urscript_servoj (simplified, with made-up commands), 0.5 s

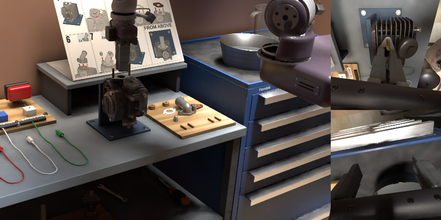R joints -8 -1 37 121 0 23 8, 314 -155 222, 0 0 -100, 0 100 0, 94. L joints 31 26 40 70 0 45 48, 440 414 197, -1 0 -100, -98 20 1, 9. Torso joints 840. Base. Camera -793 1210 703, 72 -56 -40, -59 -80 6
right: servoj([-0.1316, -0.0257, 0.6464, 2.1158, -0.0003, 0.4060, 0.1319])
right: rq_move(0)
left: servoj([0.5335, 0.4502, 0.6901, 1.2303, -0.0063, 0.7769, 0.8436])
left: rq_move(232)
set_torso([0.840])
set_base([0.000, 0.000, 0.0000])

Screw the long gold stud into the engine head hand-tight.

left: servoj([0.4962, 0.4023, 0.7157, 1.2818, -0.0071, 0.7472, 0.8819])
left: rq_move(230)
set_base([0.000, 0.000, -0.0002])
